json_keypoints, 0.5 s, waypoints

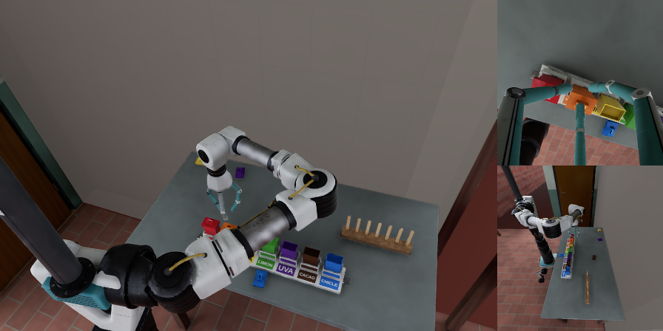R 447 -173 140, -2 -3 -100, -31 -95 4, 31, tips 0 -21 199, 19 11 199, -19 11 199. Base. Camera -283 -494 1131, 68 21 -70, 21 -97 -8
{"arm": {"points": [449.9, -169.1, 260.3, 455.1, -149.2, 139.4, 439.7, -197.4, 141.4], "thumb": [0.0, -21.0, 199.3], "index": [19.0, 10.8, 199.2], "middle": [-19.1, 11.3, 199.5]}, "base": [0.0, 0.0, 0.000]}

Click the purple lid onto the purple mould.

{"arm": {"points": [635.6, -149.1, 230.3, 660.2, -131.5, 111.3, 619.4, -163.7, 109.4], "thumb": [0.0, -22.1, 199.3], "index": [19.4, 11.1, 199.1], "middle": [-19.3, 11.4, 199.4]}, "base": [-0.1, -0.1, 0.000]}
